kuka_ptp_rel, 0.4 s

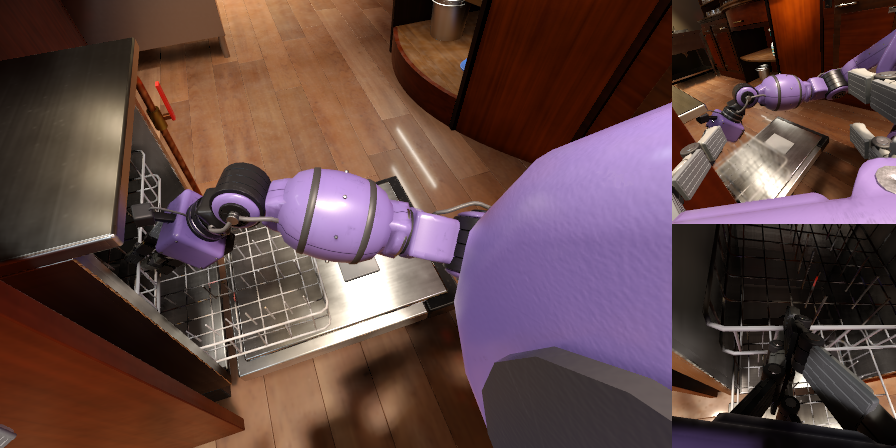R joints 102 2 -44 68 -135 54 -10, 655 433 509, 19 76 -62, 97 -24 0, 0. L joints -27 29 78 131 -19 71 -74, 318 366 754, 68 -72 -14, -72 -69 6, 128. Torso joints 24. Camera 272 197 1011, 58 -14 -80, -29 -96 -4

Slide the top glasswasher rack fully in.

R: PTP_REL {A1 -0.43, A2 0.79, A3 0.04, A4 1.35, A5 0.07, A6 0.49, A7 0.23}
L: PTP_REL {A1 -0.03, A2 -0.03, A3 0.05, A4 0.08, A5 0.01, A6 -0.03, A7 0.01}
